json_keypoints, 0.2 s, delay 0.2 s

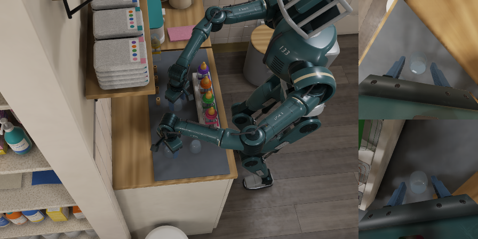R 532 65 924, 0 0 -100, 70 72 0, 66. L 583 293 924, 0 0 -100, 52 -86 0, 66. Base. Camera 627 984 2290, -6 -52 -85, -100 9 1
{"right": {"points": [532.7, 64.9, 1043.9, 502.5, 34.5, 923.9, 562.1, 95.8, 923.8]}, "left": {"points": [584.0, 292.8, 1044.0, 605.7, 256.2, 923.8, 561.2, 330.0, 924.2]}, "base": [0.0, 0.0, 0.000]}

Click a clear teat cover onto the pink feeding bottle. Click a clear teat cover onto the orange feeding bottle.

{"right": {"points": [533.1, 65.1, 1026.0, 512.6, 44.7, 906.1, 552.7, 86.0, 906.0]}, "left": {"points": [582.8, 291.6, 1026.3, 598.3, 267.0, 906.3, 568.2, 316.8, 906.3]}, "base": [-0.1, -0.1, 0.000]}
